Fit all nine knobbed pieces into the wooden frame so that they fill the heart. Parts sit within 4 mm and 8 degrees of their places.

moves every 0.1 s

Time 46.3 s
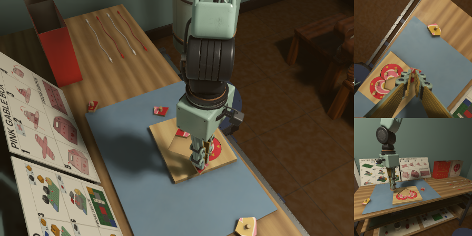C550 R514684370501600499450500413010e521504438

R494500529501463501500
R493503528501464501500
R494507526501466500500
R495510521502473500500
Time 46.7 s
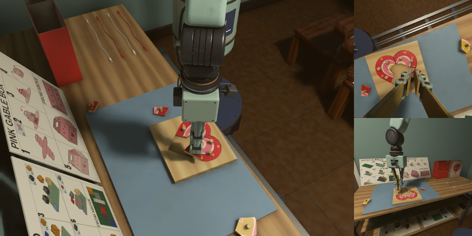C550 R512686382500600499501499400010e519500442

R497512514502482500500
R499511506501490500500
R500508502
R500504501
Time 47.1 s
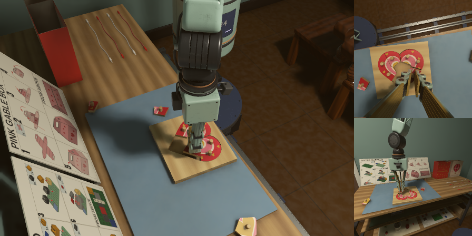C550 R511690385500600500514500401010e518502440

R500502500
hold
hold
R500502500
R501504500
